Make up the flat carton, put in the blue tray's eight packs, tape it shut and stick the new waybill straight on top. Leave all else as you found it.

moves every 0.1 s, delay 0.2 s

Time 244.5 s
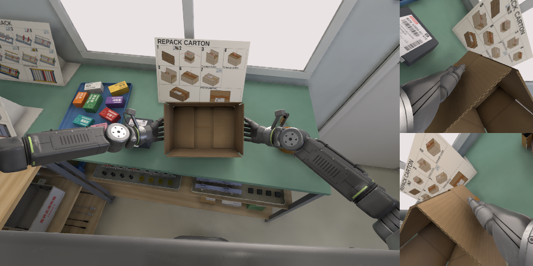C557 R526642347402511513517578560024t547587563i523619583m504629585r485621583l466604571e596602260 L472642348599510507513422439027t546413563i524379578m503368582r485377580l467397571e388578287 E503557

R503512519470496510500m500492508r500498501 L499513519469504492500i499500501m501510511r500503501e535523518
R501514514476497508500 L500515514476503493500i499502503r500502501e534523514
R499515509484498506500i500499501r501500500 L501515509483502495500m501511512r500499500e531522510
R498515505490499504500i500501500r500499500 L503515505489501496500m501512512r500500502
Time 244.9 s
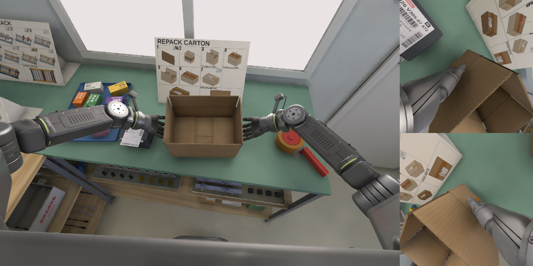C558 R529645353400505505506596526022t547587563i522616585m504628587r485619585l466604571e589600273 L471645355600505499504404474028t546413563i523378578m503367581r485377578l467397571e396580293 E503557

R498513502494499504500r501500500 L503513502i500500501m501513513r500502504
R498510500496499503500i500501499m500493507 L503511500496500496500r500502503
R501506500r500501500 L500507500i500501502
R505502499i500501499 L496503499i500501501m500512512
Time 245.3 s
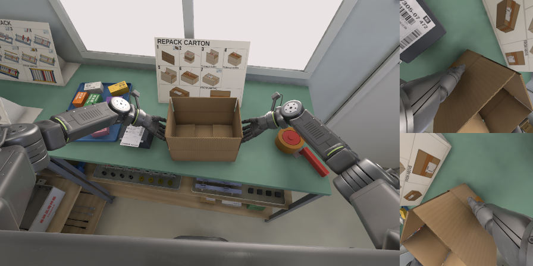C558 R530650356400502503503599511023t547587563i522618584m503628586r486618584l466604571e582599280 L470650358600502497502401489026t546413563i523379580m504369583r485378580l467397571e403586295 E503557

R513500498i500502498r499502498 L489500499m499512512
R521497498i500502497m500494506 L481497499
R529488495r500502498e516492497 L472488496
R535475491i500501499m500501499 L465475492500500499500m499500500
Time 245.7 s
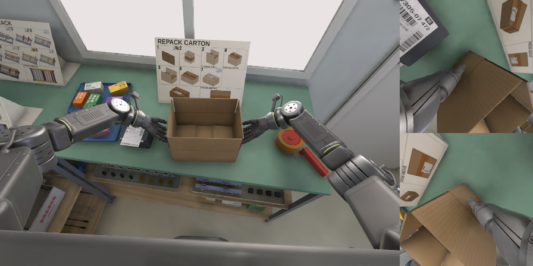C558 R532652357400502503502600509023t547587563i522619583m504626588r485620584l466604571e580599282 L469652359600501497501400491023t546413563i523380582m504376591r485379582l467397571e405587296 E503557

R537461486m500506494 L462461488m500493493
R537449482 L462449485m500491492
R530453483m500505495 L469453486m500492493
R519468489 L481468490m500494494
